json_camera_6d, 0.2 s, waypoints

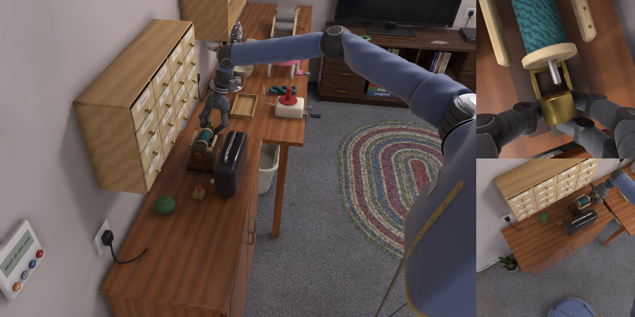R -119 -133 1738, -23 86 47, -86 -40 32, 13, tips 0 -19 176, 15 21 178, -15 10 175. Camera 1074, 0 -77 -63
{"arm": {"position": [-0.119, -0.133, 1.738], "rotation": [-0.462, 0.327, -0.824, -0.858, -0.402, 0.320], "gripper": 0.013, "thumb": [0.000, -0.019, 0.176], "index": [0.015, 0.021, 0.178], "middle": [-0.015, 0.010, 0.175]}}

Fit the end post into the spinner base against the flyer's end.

{"arm": {"position": [-0.120, -0.129, 1.741], "rotation": [-0.477, 0.343, -0.809, -0.863, -0.359, 0.356], "gripper": 0.000, "thumb": [0.000, -0.010, 0.172], "index": [0.015, 0.006, 0.173], "middle": [-0.015, 0.009, 0.175]}}
